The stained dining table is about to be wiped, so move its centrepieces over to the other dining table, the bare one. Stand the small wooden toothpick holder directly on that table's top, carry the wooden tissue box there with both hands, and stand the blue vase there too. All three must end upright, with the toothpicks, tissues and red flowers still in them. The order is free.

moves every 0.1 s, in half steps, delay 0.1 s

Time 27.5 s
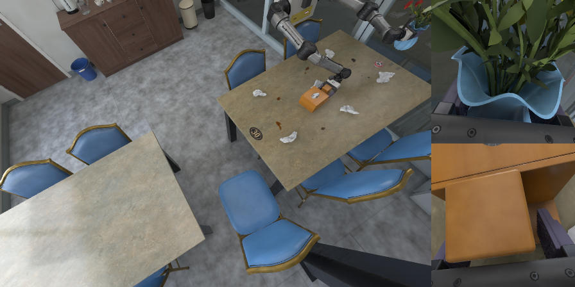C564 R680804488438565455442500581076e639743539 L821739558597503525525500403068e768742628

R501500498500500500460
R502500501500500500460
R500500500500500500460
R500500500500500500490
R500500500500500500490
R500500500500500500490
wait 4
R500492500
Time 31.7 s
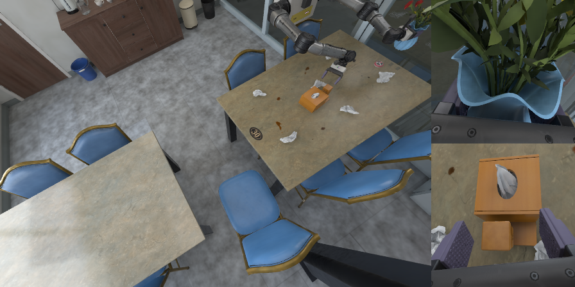C564 R677773492447564445428501570091e625717527 L821739558597503525525500403068e768742628

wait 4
R502500501
R509504500500504500500
R523510504500510500500
R543516505500518500500
R549518506500522500500
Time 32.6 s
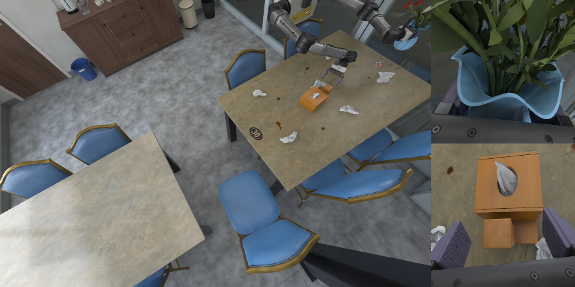C564 R679774492445564447431500572094e628719529 L821739558597503525525500403068e767742628

R542516507500518500500
R525510505500512500500
R509504500
R501500498
hold
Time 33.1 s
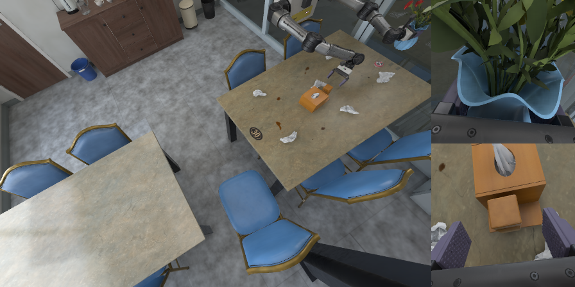C564 R688777493438564455442500581094e642725537 L821739558597503525525500403068e768742628

hold
R500514500
R496532498500498500500
R493558496
R489576494500496500500
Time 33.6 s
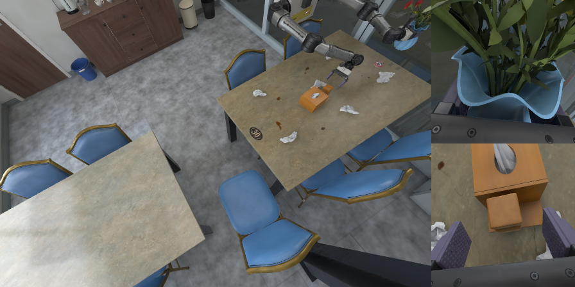C564 R688781493438564455441500581094e642726537 L821739558597503525525500403068e768742628

R488582493
R485576490
R483562486500498500500
R483542486
R486524488
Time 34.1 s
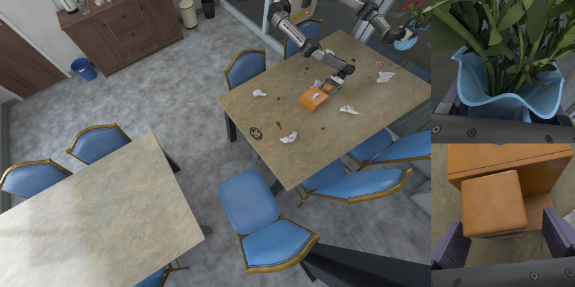C564 R684800491439564454439500579094e642739540 L821739558597503525525500403068e768742628

R490512492
hold
hold
R501500498
hold
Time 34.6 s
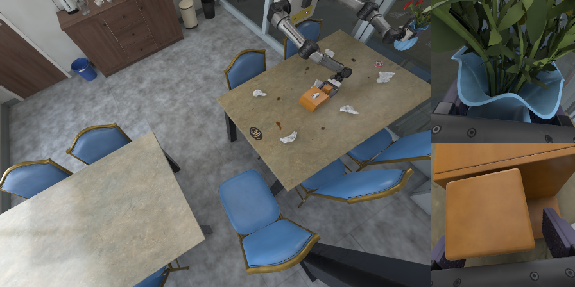C564 R682804489439564453439500579094e641741540 L821739558597503525525500403068e768742628

hold
R500500500500500500460
R500500500500500500460
R500500500500500500460
R500500500500500500460
R500500500500500500460
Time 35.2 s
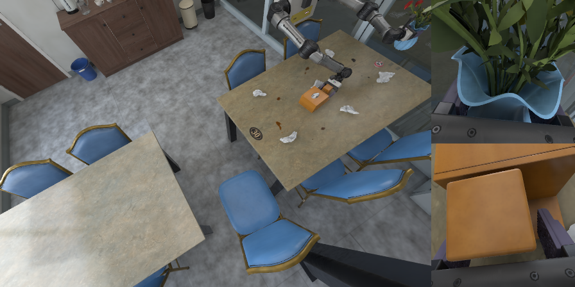C564 R682804489439564453439500579077e641741540 L821739558597503525525500403068e768742628

R500500500500500500460
R500500500500500500460
R500498500500500500460
R500498500500500500490
R501500498500500500490
R503500499500500500490
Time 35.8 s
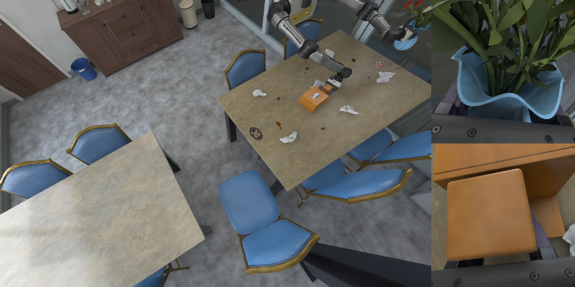C564 R682804489439564453439500579050e641741540 L821739558597503525525500403068e768742628

hold
hold
hold
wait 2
R500492500e500488496
R500482500
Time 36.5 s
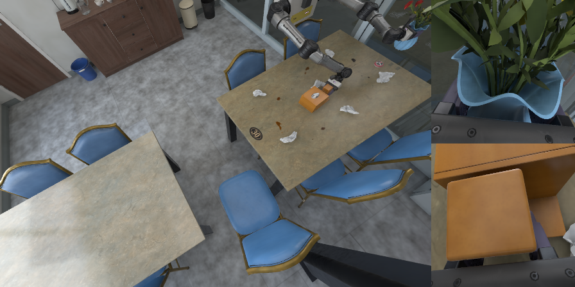C564 R682804489439564453439500579050e642741540 L821739558597503525525500403068e768742628

R500462500
R500442500500502500500
R502420501
R502408501
R500408504500496500500
